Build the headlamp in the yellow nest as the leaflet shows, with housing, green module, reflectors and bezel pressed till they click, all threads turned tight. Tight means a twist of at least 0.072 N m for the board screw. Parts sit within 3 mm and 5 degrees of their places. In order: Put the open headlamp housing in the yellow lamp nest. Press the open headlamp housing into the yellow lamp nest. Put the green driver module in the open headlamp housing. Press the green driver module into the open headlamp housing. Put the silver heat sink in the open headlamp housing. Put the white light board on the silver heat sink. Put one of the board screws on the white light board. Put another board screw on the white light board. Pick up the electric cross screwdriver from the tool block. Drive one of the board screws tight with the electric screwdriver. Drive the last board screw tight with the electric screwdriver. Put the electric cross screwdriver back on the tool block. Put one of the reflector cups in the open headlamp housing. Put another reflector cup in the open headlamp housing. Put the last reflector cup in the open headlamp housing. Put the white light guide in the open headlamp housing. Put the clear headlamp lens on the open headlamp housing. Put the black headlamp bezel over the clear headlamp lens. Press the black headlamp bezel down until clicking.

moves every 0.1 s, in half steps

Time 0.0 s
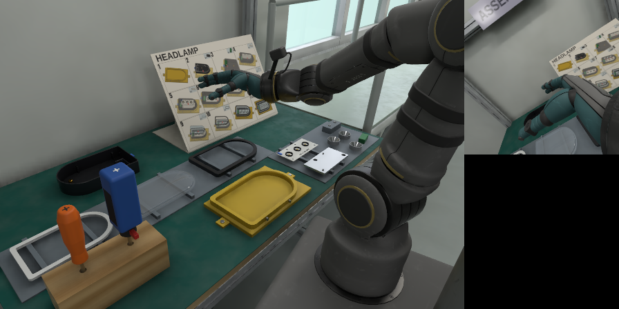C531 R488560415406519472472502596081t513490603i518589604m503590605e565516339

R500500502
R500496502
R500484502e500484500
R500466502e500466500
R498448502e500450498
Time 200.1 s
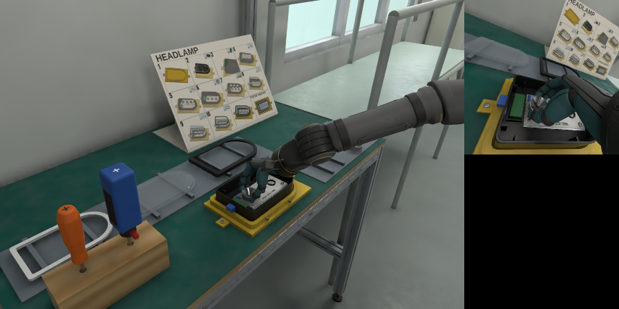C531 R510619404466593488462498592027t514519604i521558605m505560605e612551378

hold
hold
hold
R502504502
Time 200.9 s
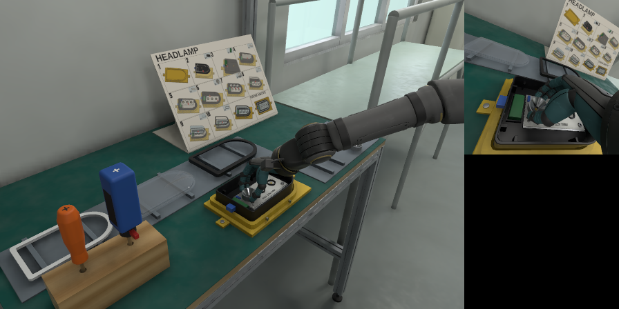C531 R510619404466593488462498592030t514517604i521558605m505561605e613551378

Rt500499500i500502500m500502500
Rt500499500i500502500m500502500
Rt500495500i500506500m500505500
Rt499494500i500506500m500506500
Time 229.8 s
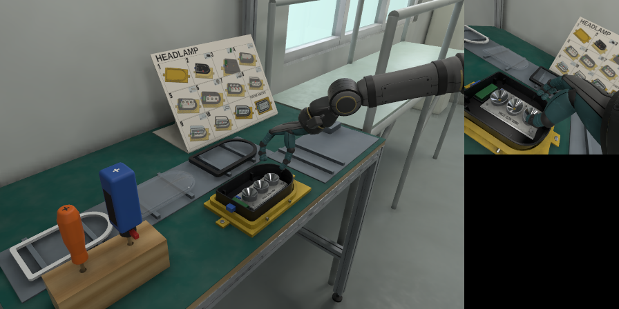C531 R525607420473592473427498568043t513511605i520567605m505567606e632547396

R500444502e500446500
R500446502e498446500
R500446500e498446500
R500446500e500446500
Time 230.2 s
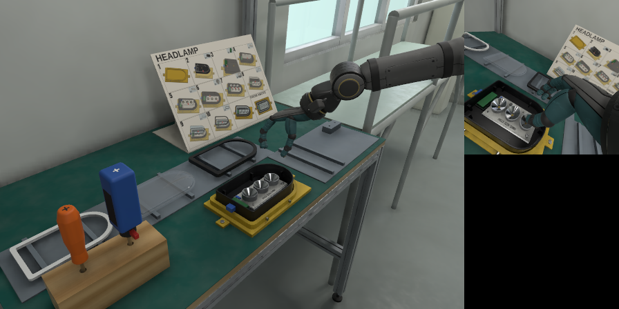C531 R525597420473592473427498568043t513511605i520567605m505567606e632538396

R500444500e500446500
R502448500e500446500
R502448500e500448500
R502448500e500448500
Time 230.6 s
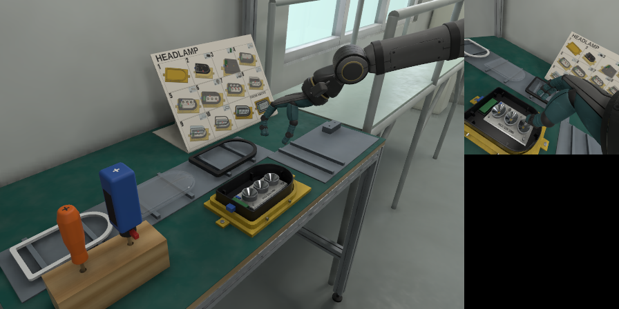C531 R525588420473592473427498568043t513511605i520567605m505567606e632530396

R500452502e500450502
R500462500e497452504
R500476500e498468502
Re498484502
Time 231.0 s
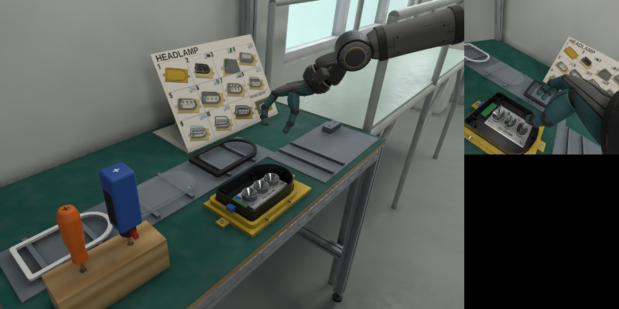C531 R525583420473592473427498568043t513511605i520567605m505567606e632522396

hold
hold
hold
B501501500
B503506500
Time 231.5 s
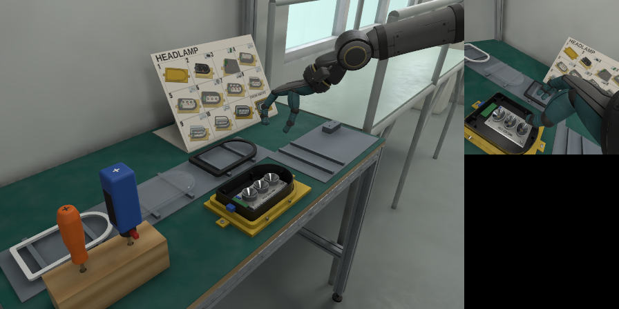C531 R525582420473592473427498568043t513511605i520567605m505567606e632522396

B507513500
B511521500
B515529499
B519536499
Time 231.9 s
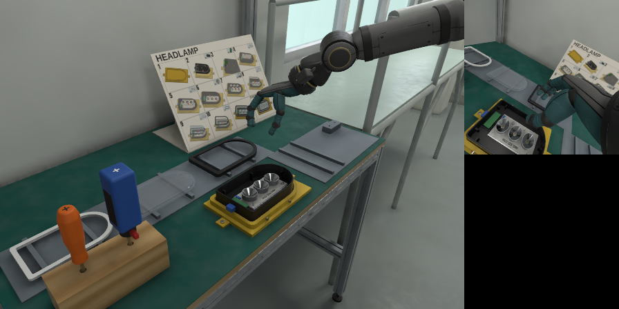C531 R517582417473592473427498568043t513511605i520567605m505567606e624522393

B523542499
B526548500
B528553500
R498500500 B530557499
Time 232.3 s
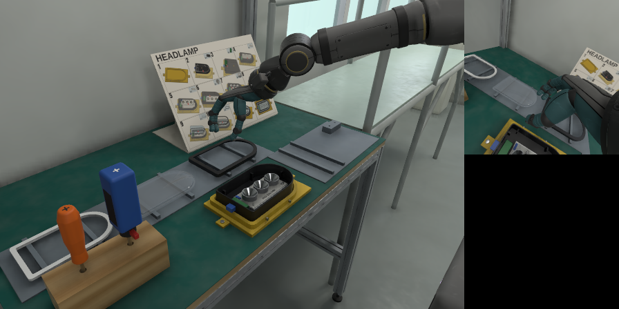C531 R496582410473592473427498568043t513511605i520567605m505567606e603522386

B532560499
B533563499
B534565499
B535566499
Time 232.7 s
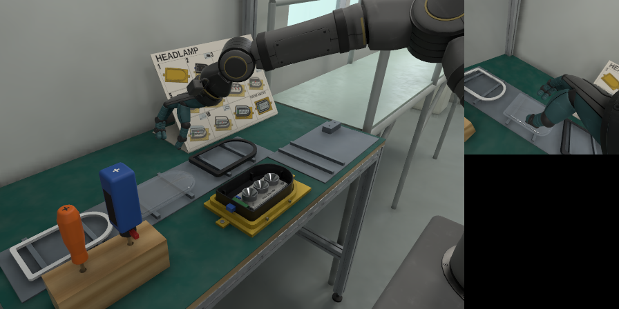C531 R465582400473592473427498568043t513511605i520567605m505567606e576522377

B535566499
B534564499
B533562499
B532559499
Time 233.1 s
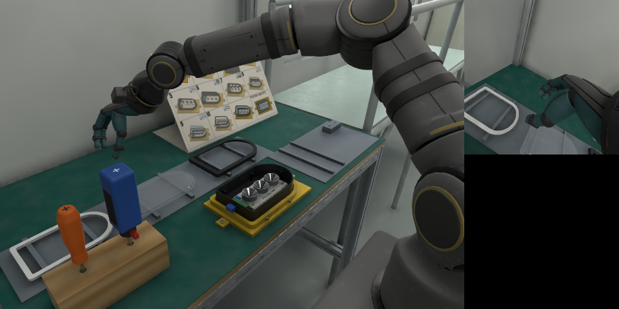C531 R437582391473592473427498569043t513511605i520567605m505567606e547522368

B529555499
B527550499
B524544499
B520538500
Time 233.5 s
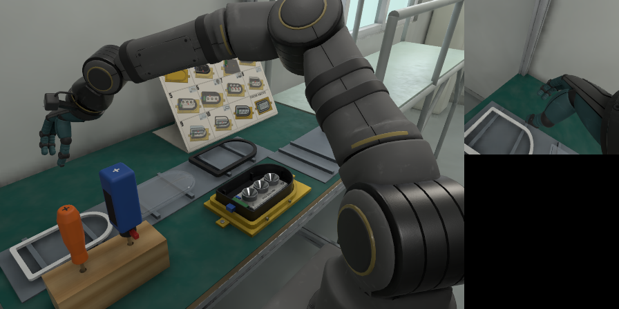C531 R415583384473592474427498569043t513511605i520567605m505567606e524522360

B516532500
B513525500
B509517499
B505509500
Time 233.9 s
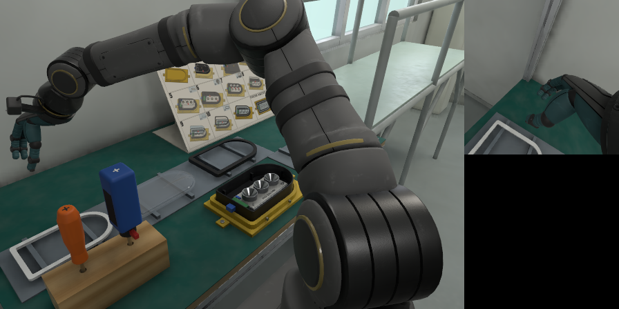C531 R405583381473593474428498569043t513511605i520567605m505567606e513522356

hold
hold
hold
hold
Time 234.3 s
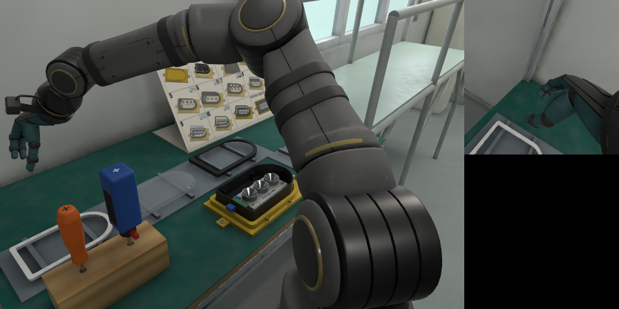C531 R405582381472592474427498569043t513511605i520567605m505567606e512522356

R498514498505500495500t500503500i500497500m500497500
R497532493510500490500t500509500i500495500m500495500
R495556485518500481500t500505500i500495500m500495500
R494574480523500474500t500505500i500495500m500495500
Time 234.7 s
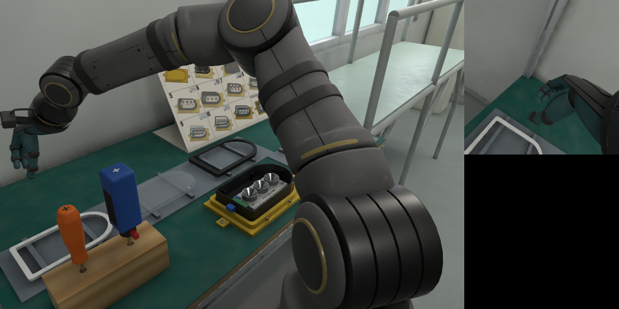C531 R405587380477595478427498569033t513517605i520562605m505563606e509521354

R492584478528500471500t500504500i500495500m500494500
R492590478530500469500i500496500
R492586478530500469500t500508498i500496499m500496498e428516464
R494580480530500471500t500502500i500499500m500499500e433524469
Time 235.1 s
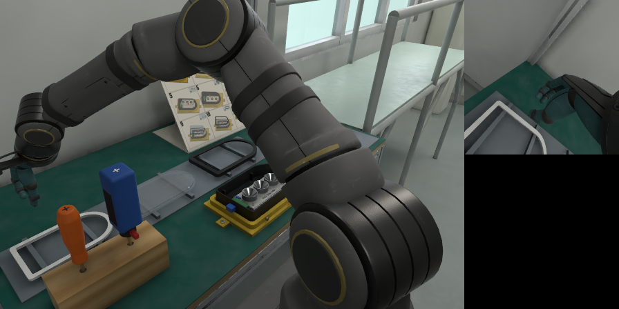C531 R404603376495600495427500568021t513523604i520557605m505556605e497521348

R493566484525500476500
R496554487520500481500
R498538491515502487500
R499528494510502492500
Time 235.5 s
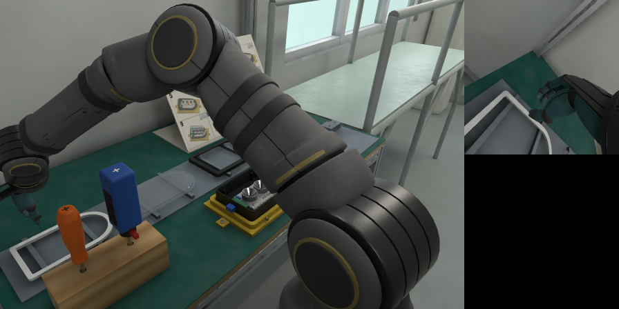C531 R403611375505600505427500569023t513522605i520557605m505557606e490525345

hold
R500508498
hold
hold
hold
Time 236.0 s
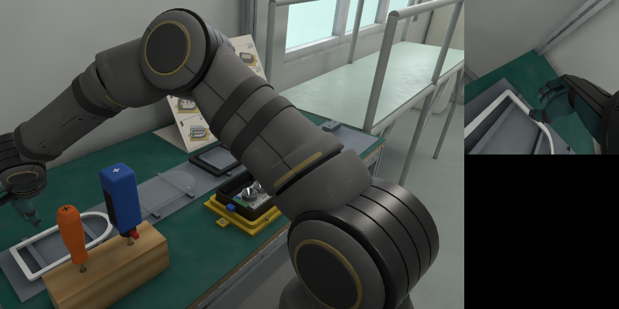C531 R403613374507599507428500569023t513522605i520557605m505557606e488526344

R504520503500498498500
R507540503
R507550503
R507544503
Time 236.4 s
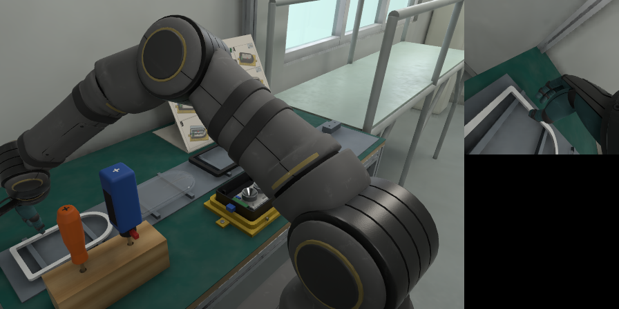C531 R404618375508599508427500568023t513522605i520557605m505557606e487528344

R504534501
R504524503
R502516502
hold
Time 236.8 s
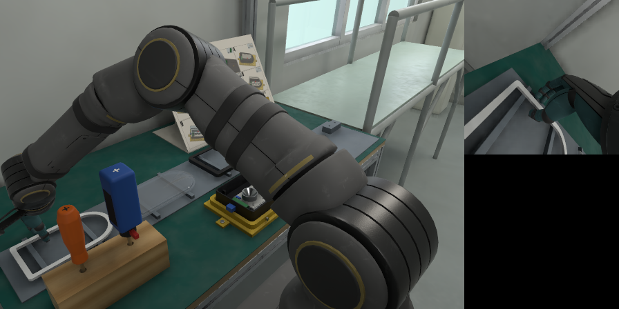C531 R404623375508599508427501568023t513522605i520557605m505557606e485531344

hold
Rt500503500i500497500m500497500
Rt500505500i500495500m500494500
Rt500505500i500495500
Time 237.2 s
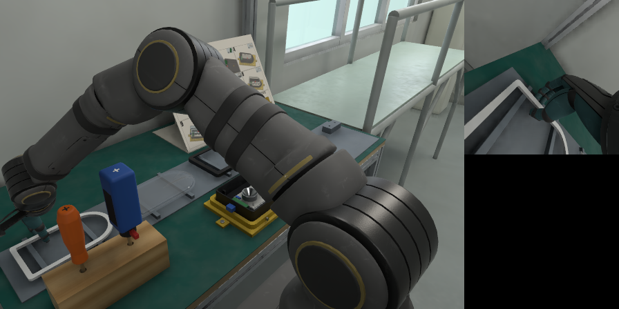C531 R404623375508599508427500568016t513525605i520554605m505553606e485531344

Rt500505500i500495500m500494500
Rt500505500i500495500m500494500
Rt500505500i500494500m500494500
Rt500505500i500494500m500494500
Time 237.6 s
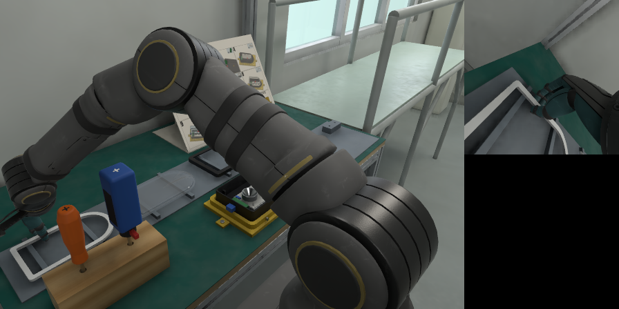C531 R404623375508599508427500568007t513529605i520549606m505548606e485531344

Rt500500499i500494500m500499499
Rt500506498i499498499m500497498
Rt501513495i498496497m499494496
Rt502520493i498494496m499492496
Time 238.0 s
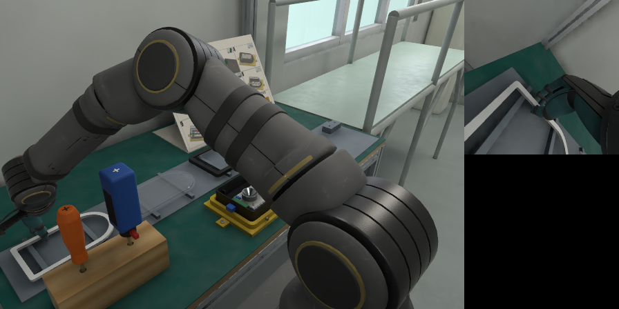C531 R404623375508599508427500568005t513529605i520547605m505547605e485531344

Ri499493497m499492496
Ri499492497
Rt501517494
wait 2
R502488500
R502476500
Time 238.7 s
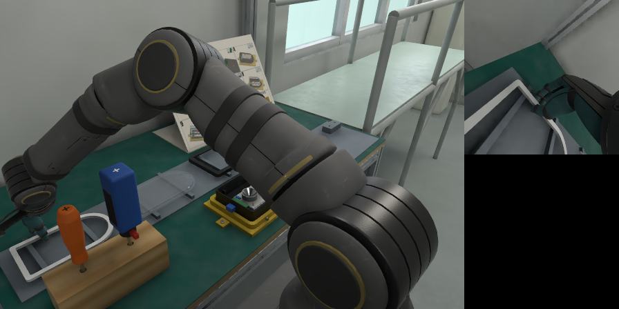C531 R404623375508599508427500568004t513530605i520547605m505547605e485531344

R502458500
R504446503
R512430511
R528422524e543456508
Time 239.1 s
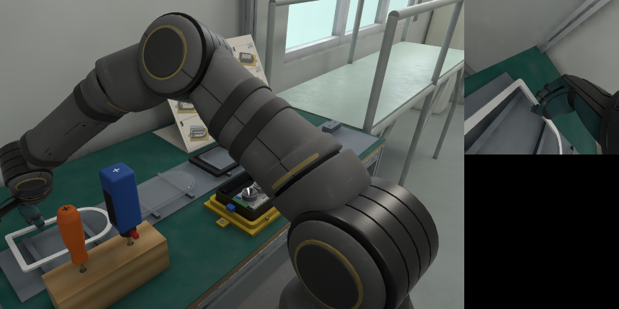C531 R405617375508599508427500568004t513530605i520547605m505547605e488526344

R554426547
R577438564
R595452577
R602462583
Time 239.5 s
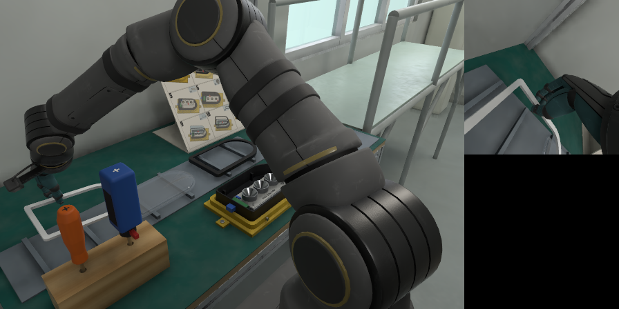C531 R413606382507599508427500568004t513530605i520547605m505547605e498518346

R609472580
R614482573e579468511
R623494560e578470505
R629504547
